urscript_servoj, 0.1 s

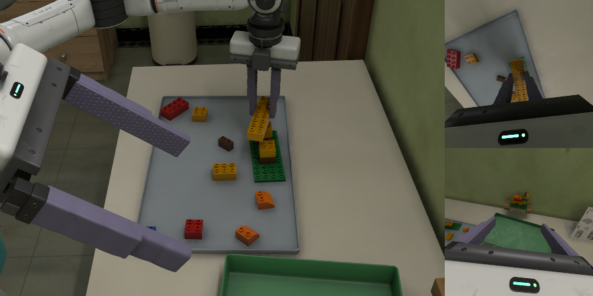R joints 136 35 -84 116 -92 87 -105, 458 -74 439, 78 14 -61, 17 -98 0, 128. L joints 89 63 -85 64 88 -94 83, 505 527 97, 0 0 -100, 99 -13 -1, 30. Torso joints 295. Base. Camera 551 -408 774, -11 76 -64, 99 12 -3
servoj([2.3666, 0.6057, -1.4596, 2.0243, -1.6055, 1.5195, -1.8408]) # right
rq_move(0) # right
servoj([1.5534, 1.1056, -1.4841, 1.1189, 1.5280, -1.6365, 1.4490]) # left
rq_move(194) # left
set_torso([0.295])
set_base([0.000, 0.000, 0.0000])

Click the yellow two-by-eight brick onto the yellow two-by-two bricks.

servoj([1.5309, 1.0914, -1.4666, 1.1548, 1.5316, -1.6232, 1.7260]) # left
rq_move(212) # left
set_base([0.000, 0.000, 0.0002])
